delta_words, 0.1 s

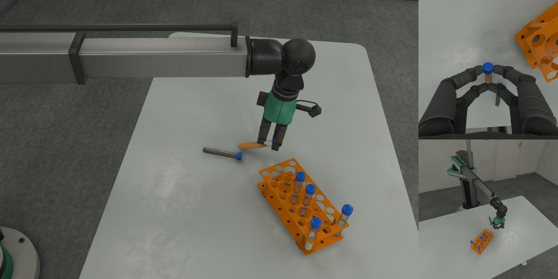R 148 688 674, -12 99 3, -22 0 -98, 14, tips 18 -15 146, 18 15 146, -18 5 144, -18 -6 144. Camera 745, 0 72 70, 100 0 0

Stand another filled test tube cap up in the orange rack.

R up 27 tipaway 0 close 13t500511495i500483492m500490495r500510495
